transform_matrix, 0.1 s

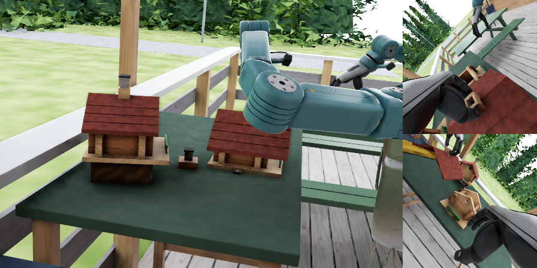R 450 -169 223, 1 0 -100, 70 71 0, 61, tips 15 9 125, 21 85 126, 4 84 125. L 441 278 248, 0 0 -100, -61 79 0, 27, tips 15 -26 124, 21 -68 125, 4 -68 125. Base. Camera -364 1197 497, 71 -65 -27, -65 -75 8
right matrix: -0.711 0.703 0.006 0.450 0.703 0.711 -0.004 -0.169 -0.007 0.001 -1.000 0.223; gripper: 0.061; thumb: 0.015 0.009 0.125; index: 0.021 0.085 0.126; middle: 0.004 0.084 0.125
left matrix: -0.794 -0.608 0.000 0.441 -0.608 0.794 0.000 0.278 0.000 0.000 -1.000 0.248; gripper: 0.027; thumb: 0.015 -0.026 0.124; index: 0.021 -0.068 0.125; middle: 0.004 -0.068 0.125
base: 0.000 0.000 0.000

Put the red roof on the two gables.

right matrix: -0.711 0.703 0.005 0.449 0.703 0.711 -0.003 -0.170 -0.006 0.002 -1.000 0.223; middle: 0.004 0.085 0.125
left matrix: -0.793 -0.609 0.005 0.477 -0.609 0.793 -0.001 0.242 -0.003 -0.004 -1.000 0.265; gripper: 0.012; thumb: 0.017 -0.047 0.118; index: 0.021 -0.054 0.121; middle: 0.004 -0.061 0.123
